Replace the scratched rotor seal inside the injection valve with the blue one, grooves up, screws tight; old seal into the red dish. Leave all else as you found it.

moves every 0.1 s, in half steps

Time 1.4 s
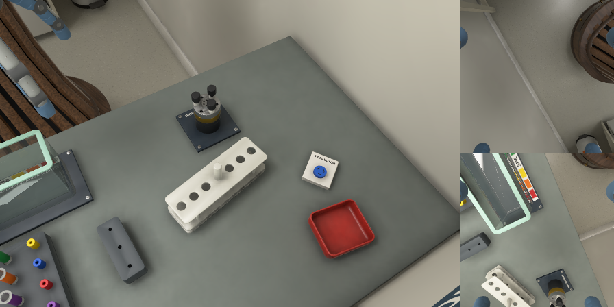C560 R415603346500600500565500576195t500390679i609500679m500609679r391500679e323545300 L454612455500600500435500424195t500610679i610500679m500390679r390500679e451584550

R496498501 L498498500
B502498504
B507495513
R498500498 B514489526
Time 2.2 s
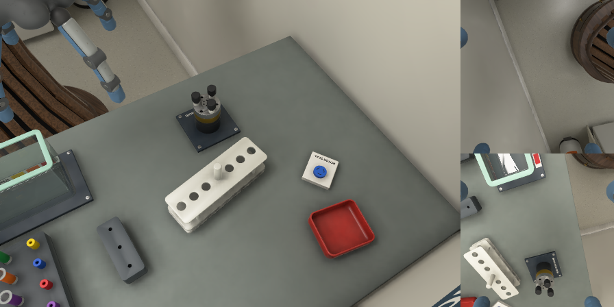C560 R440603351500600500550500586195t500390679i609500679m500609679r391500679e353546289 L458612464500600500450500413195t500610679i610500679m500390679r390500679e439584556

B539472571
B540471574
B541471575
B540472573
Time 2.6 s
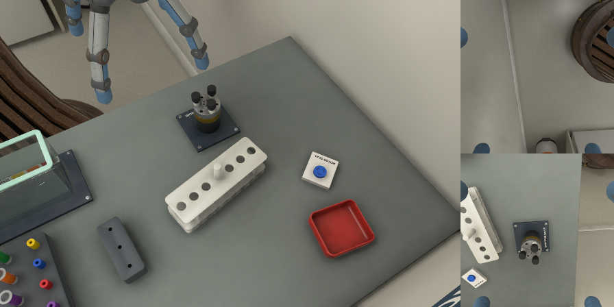C560 R468603363500600500529500596195t500390679i609500679m500609679r391500679e396545283 L460612478500600500471500404195t500610679i610500679m500390679r390500679e421584563

B538473569
B534475563
B529479554
B523483544
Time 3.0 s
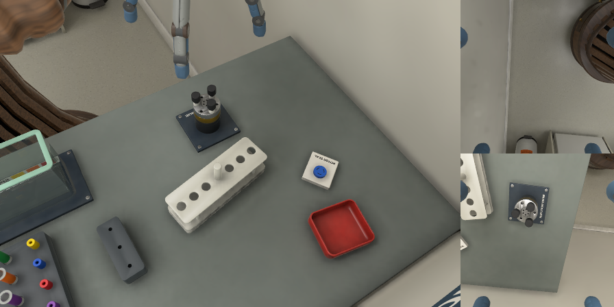C560 R488603376499600500512500599195t500390679i609500679m500609679r391500679e435545286 L460612488500600500489500401195t500610679i610500679m500390679r390500679e404584565

B517487532
B510492520
hold
hold
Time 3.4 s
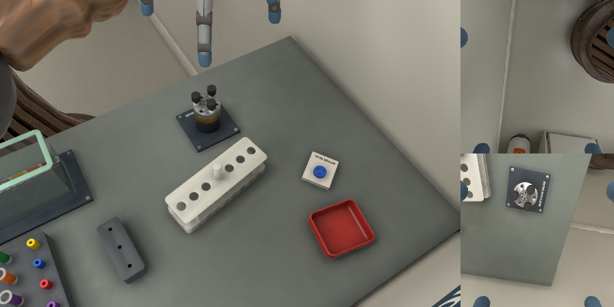C560 R493603381499600500507500600195t500390679i609500679m500609679r391500679e448545288 L459612491500600499494499400195t500610679i610500679m500390679r390500679e398584565

B500500500
L498500498
R502500498e503504506 L502506498e506506497
Re503506504 L501512496e506512499
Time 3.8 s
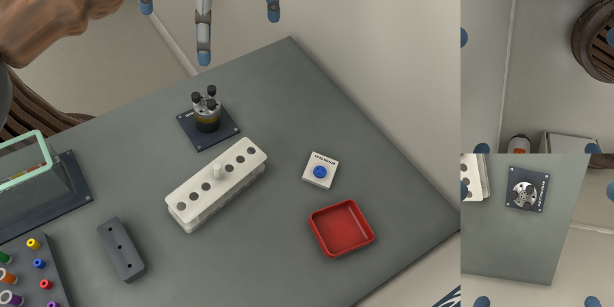C560 R493603381500600500506500600195t500390679i609500679m500609679r391500679e448546288 L459613491500600499494499400195t500610679i610500679m500390679r390500679e398585565

Re503510504 L497516496e504518499
Re503512504 L496520499e504524499
Re503514506 L496524499e504528499
Re503516506 L498528498e506532499
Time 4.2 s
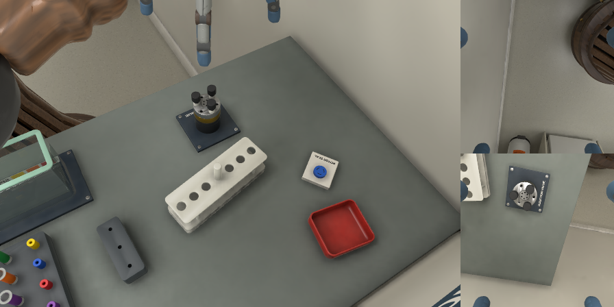C560 R493603381500600500506500600195t500390679i609500679m500609679r391500679e448548289 L459619491500600499494499400195t500610679i610500679m500390679r390500679e399590565

Re503516506 L500532498e506534499
Re503518506 L498536498e504538499
Re503520508 L498538498e504542497
Re503520508 L498540498e504542497
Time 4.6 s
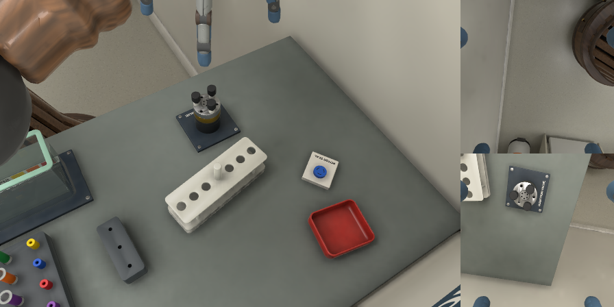C560 R493603381500600500507500600195t500390679i609500679m500609679r391500679e448551289 L459627491500600499494499400195t500610679i610500679m500390679r390500679e399598565

Re503520508 L498540498e504540499
Re503520508 L498540498e504540499
Re503520508 L497538496e504540499
Re503518508 L497534496e506538499
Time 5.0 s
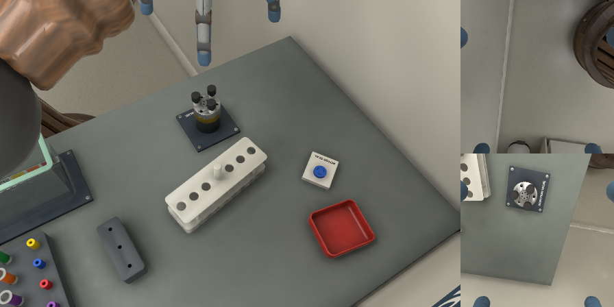C560 R493603381500600500506500600195t500390679i609500679m500609679r391500679e448555290 L459637491500600499494499400195t500610679i610500679m500390679r390500679e399607565

Re503518508 L498532498e506536499
Re503516508 L498528498e504532499
Re503514508 L498524498e504526497
Re503512506 L498520498e504522497
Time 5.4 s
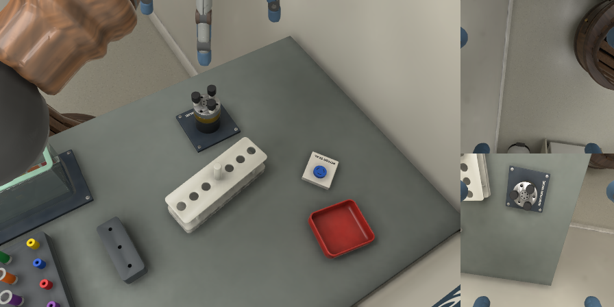C560 R493603381500600500506500600195t500390679i609500679m500609679r391500679e448558291 L459643491500600500494500400195t500610679i610500679m500390679r390500679e399614565

Re503510506 L498514498e504516499
L498508498e504510499
hold
hold
hold
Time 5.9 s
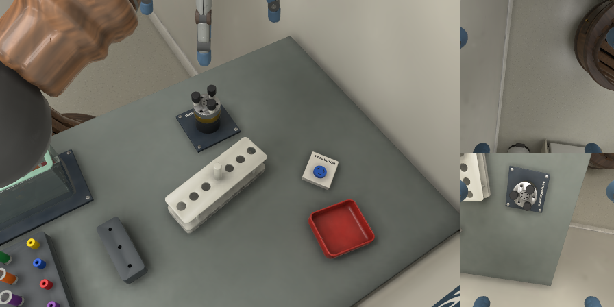C560 R493603381500600500506500600195t500390679i609500679m500609679r391500679e448560291 L459644491500600500494500400195t500610679i610500679m500390679r390500679e399617565

hold
R496500489500502500500t500505500i495500500m500495500r505500500e495492493
R493500481500504500500t500511500i489500500m500489500r511500500e487480484
R491500475500506500500t500511500i489500500m500489500r511500500e484480480
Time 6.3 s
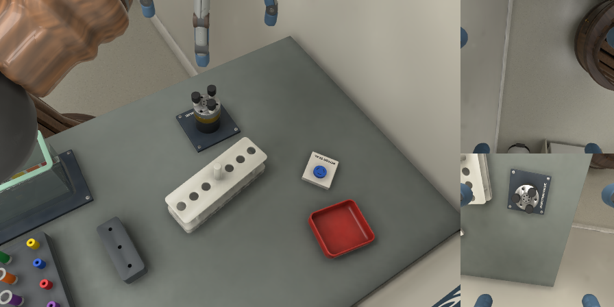C560 R492603379500600500509500600183t500398679i601500679m500601679r399500679e447557289 L459645491500600499494499400195t500610679i610500679m500390679r390500679e399617565

R491504471500506500500t500509500i489500500m500489500r511500500e482482477
R490510469500506500500t500506500i489500500m500489500r511500500e477476474
R488520470500508500500t500505500i489500500m500489500r511500500e475472474
R491532473500508500500t500506500i489500500m500489500r511500500e482492477
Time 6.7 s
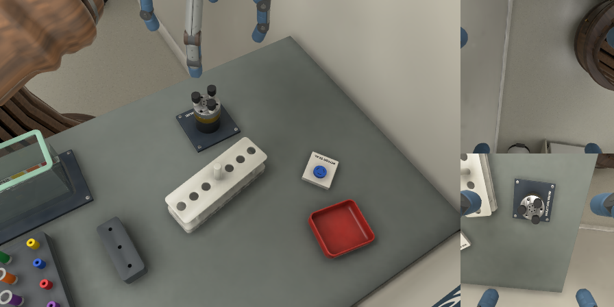C560 R491606373500600499514501599161t500407679i588500679m500588679r412500679e441551283 L459645491500600499494499400195t500610679i610500679m500390679r390500679e399617565

R492542477t500507500i489500500m500489500r511500500e490520479
R495550483502502500500t500508500i489500500m500489500r511500500e495530485
R496552489500502500500t500508500i489500500m500489500r511500500
R497544494500502500500t500508500i489500500m500489500r511500500
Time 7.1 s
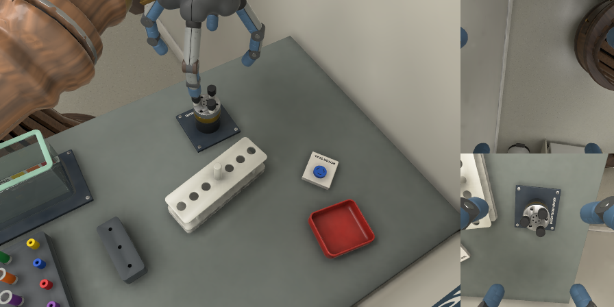C560 R490617370500600499516501599138t500417679i575500679m500575679r425500679e440556280 L459645491500600500494500400195t500610679i610500679m500390679r390500679e399617565

R495538497t500509500i489500500m500489500r511500500
R495532497t500509500i488500500m500488500r512500500
R498528498t500509500i488500500m500488500r512500500
R498522498t500509500i488500500m500488500r512500500
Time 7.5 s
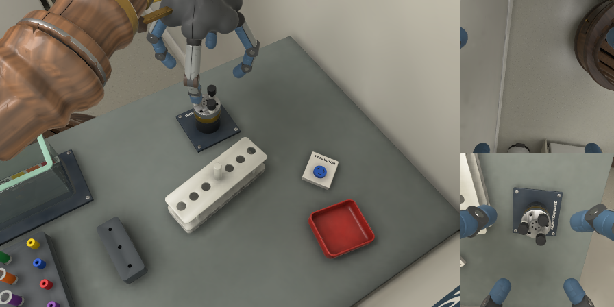C560 R490625370499600500516500599113t500428679i561500679m500561679r439500679e440561279 L459645491500600500494500400195t500610679i610500679m500390679r390500679e399617565

R498516498t500511500i487500500m500487500r513500500e502506502
R498508498t500512500i494500500m500494500r506500500
R498502498t500512500i494500500m500494500r506500500
Rt500513500
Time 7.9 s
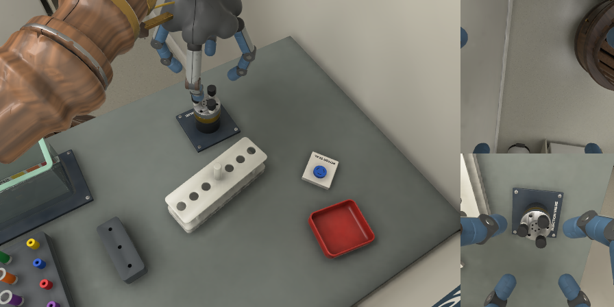C560 R490626370500600500516500599090t500442679i552500679m500552679r448500679e440562279 L459645491500600500494500400195t500610679i610500679m500390679r390500679e399617565

Rt500504499i492500498m500492498r508500498
Rt500514495i477500492m500477492r523500492
Rt500502500i498500500m500498500r502500500
R495498497t500510498i491500498m500491498r509500498
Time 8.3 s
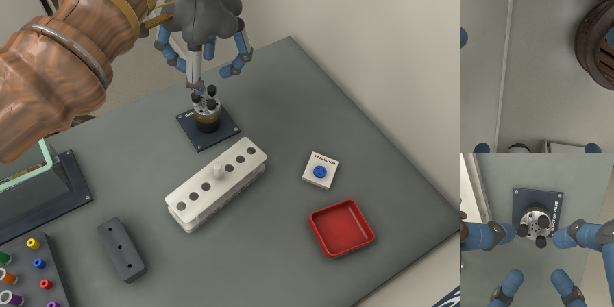C560 R490626370500600500516500599067t500452677i540500676m500540676r460500676e440562279 L459645491500600500494500400195t500610679i610500679m500390679r390500679e399617565

Rt500497502i512500504m500512504r488500504
Ri509500502m500509502r491500502
hold
hold
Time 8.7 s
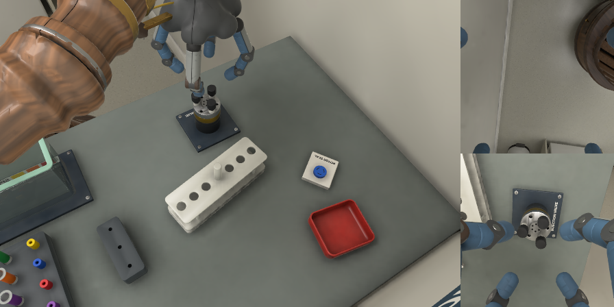C560 R490626370500600500516500599078t500451678i549500679m500549679r451500679e440562278 L459645491500600500494500400195t500610679i610500679m500390679r390500679e399617565

hold
R495502497500540500500t500505500i494500500m500494500r506500500
R493506497500580500500t500510500i488500500m500488500r512500500e498492498
R493510497500592500500t500511500i488500500m500488500r512500500
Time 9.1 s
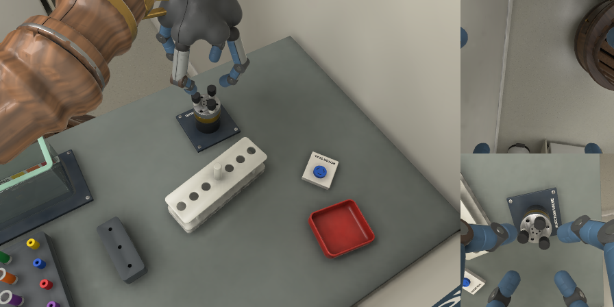C560 R489627369499600500552501585065t500457679i542500679m500542679r458500679e439561278 L459645491500600500494500400195t500610679i610500679m500390679r390500679e399617565

R494510499500592500500t500511500i488500500m500488500r512500500e498492498
R492510499502594500500t500511500i488500500m500488500r512500500e498490500
R491508497500594500500t500511500i488500500m500488500r512500500e498492498
R493508497500592500500t500508500i496500499m500496499r504500499e498492498
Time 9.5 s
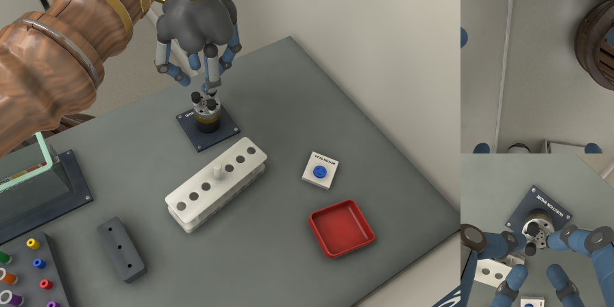C560 R488630369499600500595501530038t500471679i529500679m500529679r471500679e439558278 L459645491500600500494500400195t500610679i610500679m500390679r390500679e399617565

R493508497500592500500t500508496i487500494m500487494r513500494e498494498
R493510497500594500500t500502500i496500500m500496500r504500500e498494498
R491510497502594500500t500505498i492500497m500492497r508500497e498492500
R492508499502592498500t500516492i479500487m500479487r521500487e498494498
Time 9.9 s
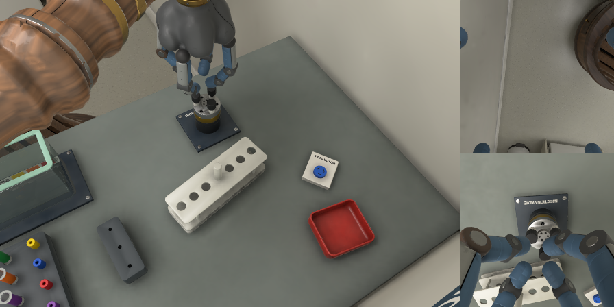C560 R487632369500600500592500460024t500477677i521500676m500521676r479500676e438556277 L459645491500600500494500400195t500610679i610500679m500390679r390500679e399617565

R492508499500592498500t500501502i501500502m500501502r499500502e500494502
R491510497500592500500t500503498i493500497m500493497r507500497e501492504
R493510497502594500500t500491505i512500507m500512507r488500507e498488502
R493508497502594500500t500495503i508500504m500508504r492500504e498488502
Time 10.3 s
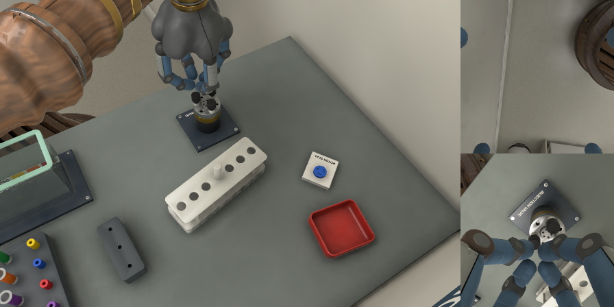C560 R486635369500600500543500410018t500479676i517500675m500518675r483500675e437553277 L459645491500600500494500400195t500610679i610500679m500390679r390500679e399617565

R493508497500592500500e501488504
R493508497500592500500e501490504
R494506499500576500500e501492504
R494504499500538500500
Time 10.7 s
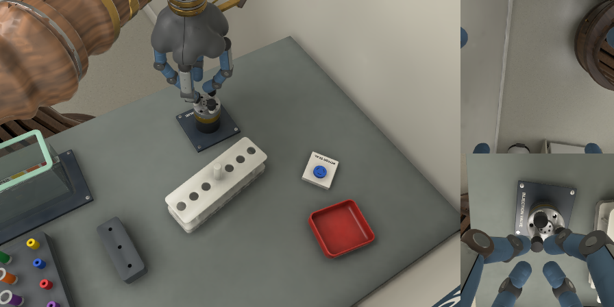C560 R485636369500600500484500401028t500476679i523500679m500524679r477500679e437550278 L459645491500600500494500400195t500610679i610500679m500390679r390500679e399617565

hold
hold
hold
Re503524495
Re507550493
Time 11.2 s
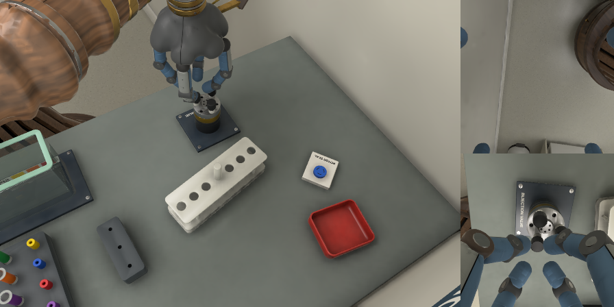C560 R485636369500600500484500401028t500476679i523500679m500524679r477500679e437552277 L459645491500600500494500400195t500610679i610500679m500390679r390500679e399617565

Re509562494
Re507560495
Re508562499
Re506560499
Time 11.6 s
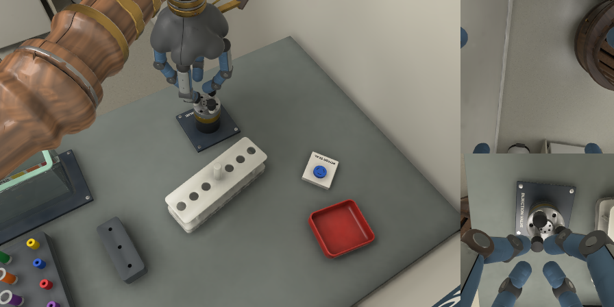C560 R485636369500600500484500401028t500476679i523500679m500524679r476500679e438565276 L459645491500600500494500400195t500610679i610500679m500390679r390500679e399617565

Re507558503
Re505562503
Re503544504
Re503532504
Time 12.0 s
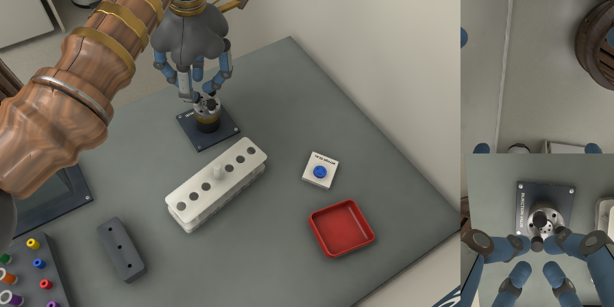C560 R485636369500600500484500401028t500476679i523500679m500524679r476500679e438575276 L459645491500600500494500400195t500610679i610500679m500390679r390500679e399617565

Le504500497
Re502502502
hold
hold
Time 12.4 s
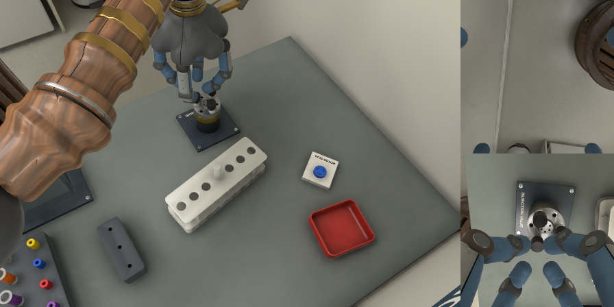C560 R485637369500600500484500401028t500476679i524500679m500524679r476500679e439577276 L459645491500600500494500400195t500610679i610500679m500390679r390500679e399617565

R498508498
R498518498
R500522498
R498520498
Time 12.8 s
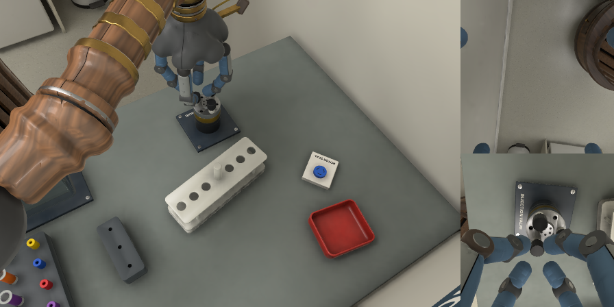C560 R485640369500600500484500401028t500476679i524500679m500524679r476500679e439578276 L459645491500600500494500400195t500610679i610500679m500390679r390500679e399617565

R498516498
R498512498
R498506498
hold
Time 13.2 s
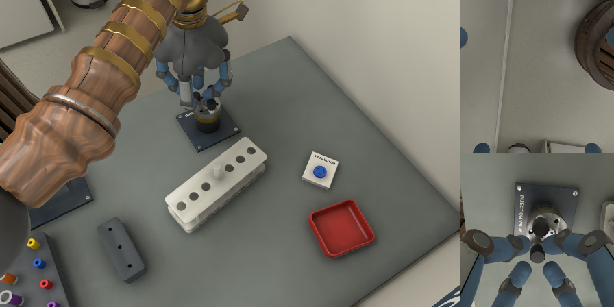C560 R485643369500600500484500401028t500476679i523499678m500524679r476500679e439580276 L459645491500600500494500400195t500610679i610500679m500390679r390500679e399617565

Ri501501501
Ri501502501
Rt500504500i499501501m500498500r502500500
Rt500506499i496501500m500495500r504500500
Ri495501500r505500500
Rt500505500i495501500m500495500r505500500
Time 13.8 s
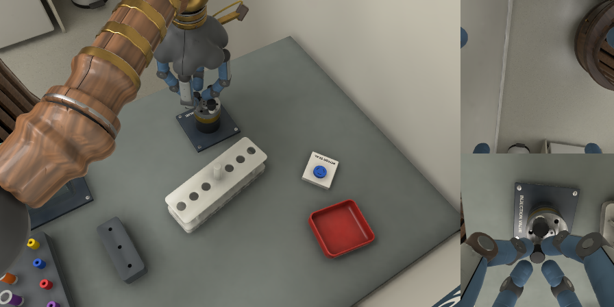C560 R485643369500600500484500401019t500481679i520500679m500520679r479500679e439580276 L459645491500600500494500400195t500610679i610500679m500390679r390500679e399617565

Ri496500500m500495500r505500500
Rt500503498i495500497m500495497r505500497
Rt500507495i489500493m500489493r511500493
Rt500510494i486500491m500485491r514500491
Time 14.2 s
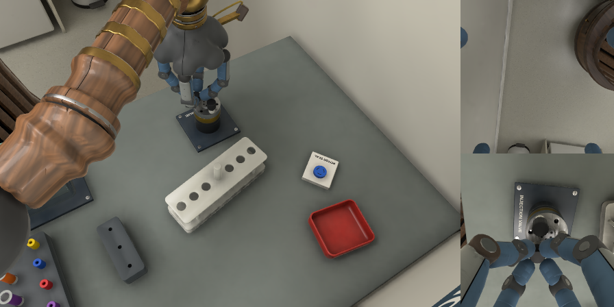C560 R485643369500600500484500401014t500483678i517500678m500517678r483500678e438580276 L459645491500600500494500400195t500610679i610500679m500390679r390500679e399617565

Rt500510494i486500491m500485491
Ri486500492r514500492
R498496498502494500500
R498496498502460500500
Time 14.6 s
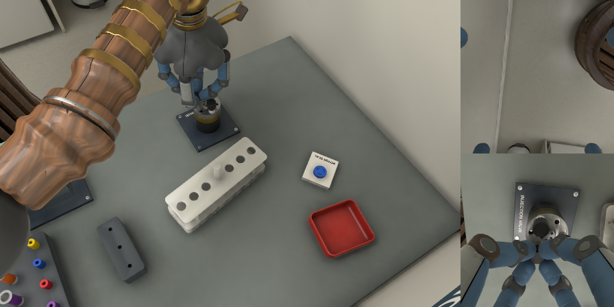C560 R485643369500600501490501401013t500484678i516500677m500517678r483500678e438581276 L459645491500600500494500400195t500610679i610500679m500390679r390500679e399617565

R498496498500424500500e503496504
R498496498500410498500
R498496498500408498500e503492504
R498496498500406500500
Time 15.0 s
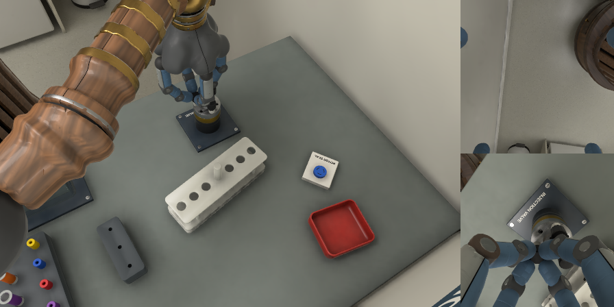C560 R485643369500600500555500416013t500484678i515500677m499517677r483499678e438580276 L459645491500600500494500400195t500610679i610500679m500390679r390500679e399617565

R498498498500406500500e503496504
R498498498500406500500
R498496498500406500500
R498496498500406500500e503500504
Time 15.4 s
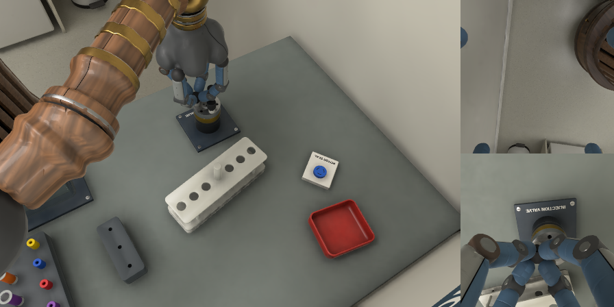C560 R485643369500600500596500473012t500484678i515500677m499516677r483499678e438580276 L459645491500600500494500400195t500610679i610500679m500390679r390500679e399617565

R500498498500406500500
R500498498500406500500t500510494i487499492m502486492r515502491e502492502
R498496498500406500500
R500496498500406500500
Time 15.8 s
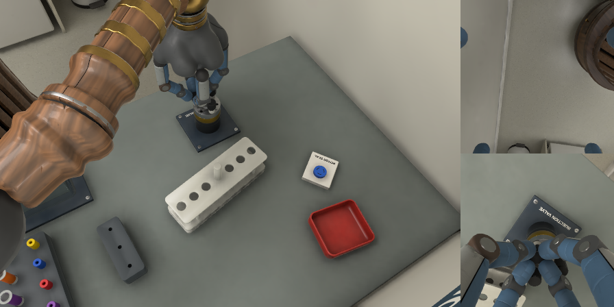C560 R485643369500600500590500543012t500484678i516500677m500516677r483499677e438579276 L459645491500600500494500400195t500610679i610500679m500390679r390500679e399617565

R500498498500406500500e503498504
R498498498500406500500
R498496500500406500500
R500496500500406500500e502498502
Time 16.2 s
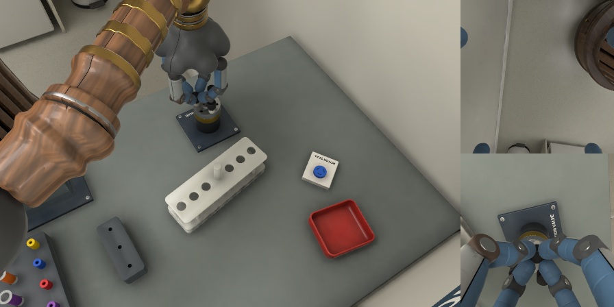C560 R485643369499600500539500592012t500484678i516500677m500516677r484499677e439579276 L459645491500600500494500400195t500610679i610500679m500390679r390500679e399617565

R498498498500406498500
R498498498500408498500r513501492e503494504
R498498500500408500500
R498498500500406500500e503500504
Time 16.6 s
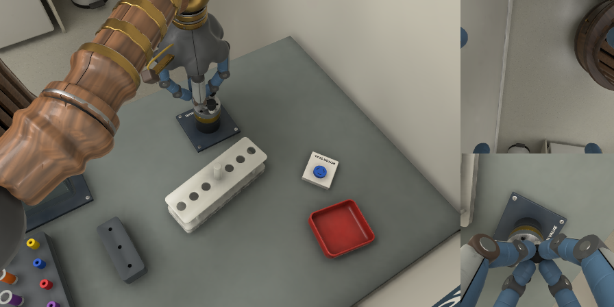C560 R485643369499600500470500595012t500484677i516500677m500516677r484500677e439578276 L459645491500600500494500400195t500610679i610500679m500390679r390500679e399617565

R498498500500406500500
R498498498500406500500e503498504
R498498498500406500500
R498498500500406500500e502496502
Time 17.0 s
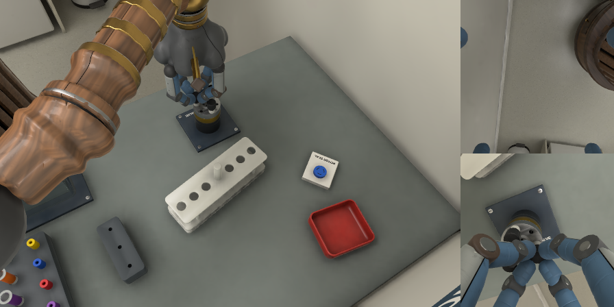C560 R485643369500600499414500552012t500484677i516500677m500516677r484500677e439578276 L459645491500600500494500400195t500610679i610500679m500390679r390500679e399617565

R498498500502406500500i487498493r513501493
R498496500502406500500e500498500
R498498498500406500500
R498498498500406498500
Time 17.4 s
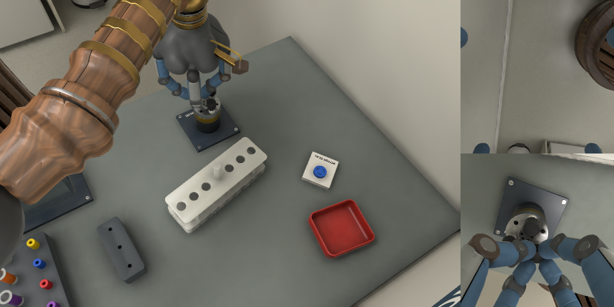C560 R485643369500600499402500482012t500484677i516499677m500516677r484500677e439577276 L459645491500600500494500400195t500610679i610500679m500390679r390500679e399617565

R498498498500406500500e500502500
R498498498500406500500
R498498498502406500500e500496500
R498498498502428500500
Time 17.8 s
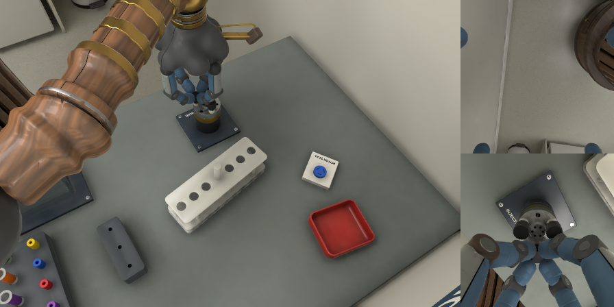C560 R485643369500600500436500423012t500484677i516499677m500516677r484500677e438577276 L459645491500600499494499400195t500610679i610500679m500390679r390500679e399617565

R498498498500466500500
Ri487499493m500487493r511500494
Rt500506497i493499496m500493496r505500497
Rt500503498i497499498m500497498r502500499
R498496498t500502499i498500499m500498499r501500499
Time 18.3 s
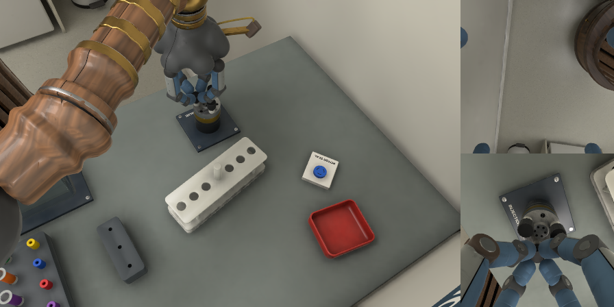C560 R485642369500600500443500418013t500484677i517499678m500517677r484500677e438577276 L459645491500600500494500400195t500610679i610500679m500390679r390500679e399617565

R498490498t500501500i499500500m500499500r501500500
R498484498500522500500t500499500i501500500m500501500r500500499
R498484498500560500500t500497500i502500500m500502500r498500500
R498488500500586500500t500496501i504500501m500504501r496500501e502490502
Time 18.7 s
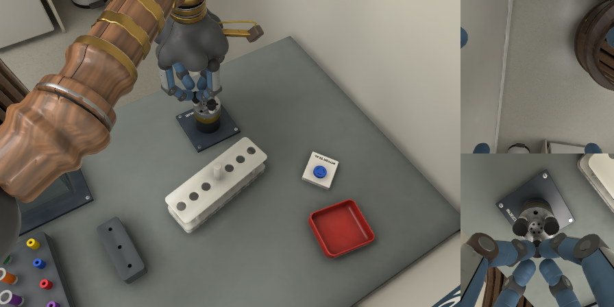C560 R485640369500600500421500439015t500483677i517499677m500517677r483500677e438576276 L459645491500600500494500400195t500610679i610500679m500390679r390500679e399617565

R500494500500592500500t500496501i504501501r496500502
R500496498500594498500m500503501r497500502
R499500496500594500500t500498501r498500501e502500502
R501498496500594500500i501500501
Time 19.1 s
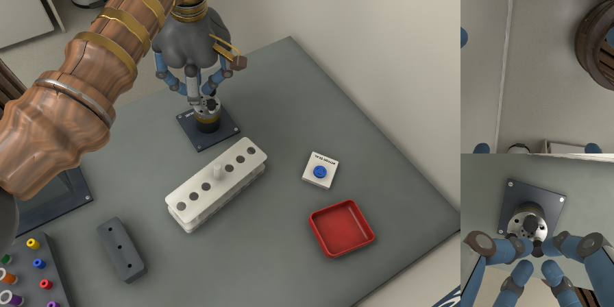C560 R485639369500600500400500506021t500479678i520500678m500520678r480500678e439574276 L459645491500600500494500400195t500610679i610500679m500390679r390500679e399617565

R503498495500594500500
R503500495500594500500r499500500e502500502
R505500495500596500500
R505498495500598500500e502498502
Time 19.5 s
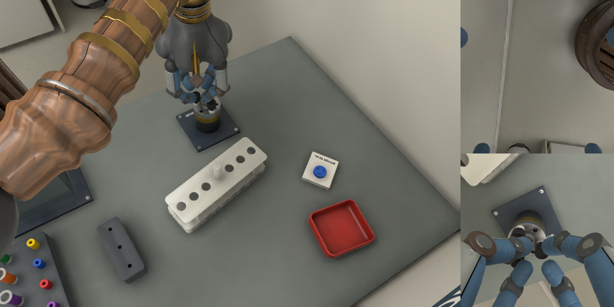C560 R487639368500600500430500571022t500479679i521500679m500521678r479500678e439574276 L459645491500600500494500400195t500610679i610500679m500390679r390500679e399617565

R505498495500598500500
R507498493500598500500e500496500
R507500493500598500500e500496500
R507498493500598500500e503500504
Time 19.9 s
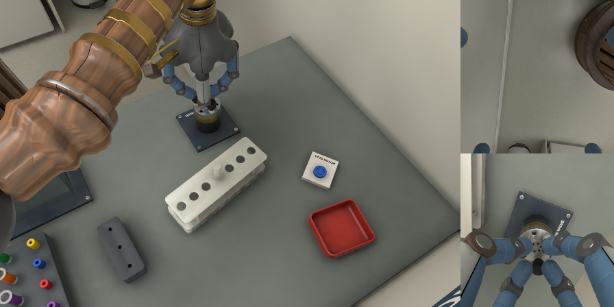C560 R488639367499600500497500600022t500479679i521500679m500521678r479500678e438573276 L459645491500600500494500400195t500610679i610500679m500390679r390500679e399617565

R507498495500596500500e503500504
R507498495500596500500e503496504
R505500493500598500500e503502504
R505498493500598500500
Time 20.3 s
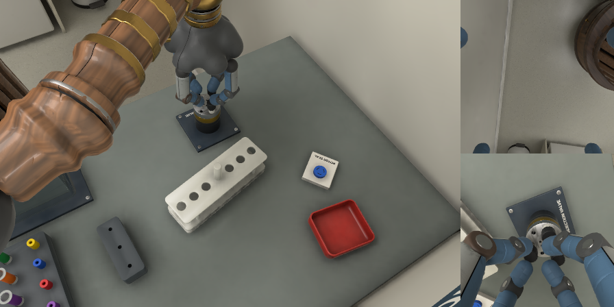C560 R490639366499600500566501575022t500479679i521500679m500521678r479500678e438573276 L459645491500600500494500400195t500610679i610500679m500390679r390500679e399617565

R505498493500598500500e500496500
R505500493500598500500
R505498495500596500500
R505498495500596498500e503498504
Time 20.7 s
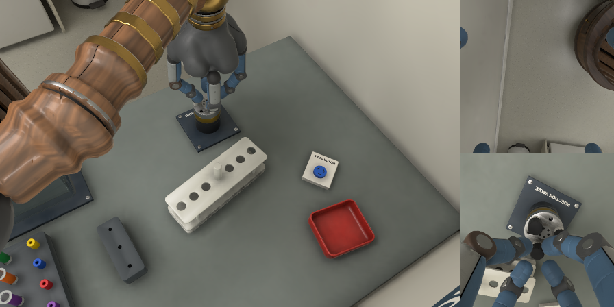C560 R492639365499600500599501511022t500479679i521500679m500521678r479500678e438573276 L459645491500600500494500400195t500610679i610500679m500390679r390500679e399617565

R503498495500596498500
R501498496502594500500e500500500
R502500498502592500500
R500500498500594500500e503496504
